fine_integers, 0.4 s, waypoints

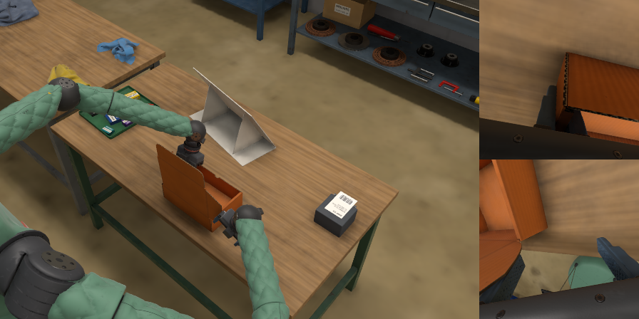R 684 -243 883, 10 49 -86, -1 -87 -50, 100. L 845 100 816, -31 2 -95, -5 -100 -1, 9. Base. Camera -77 -874 2251, 56 42 -71, 61 -79 1
68419,-24326,88274,-26197,451,-1217,10011,84536,10031,81584,-30870,796,4854,906,0,0,0

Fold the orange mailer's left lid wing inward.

73362,-21981,88584,-26502,1081,1372,10011,84480,10005,80495,-30858,781,4929,42,-4,-2,0
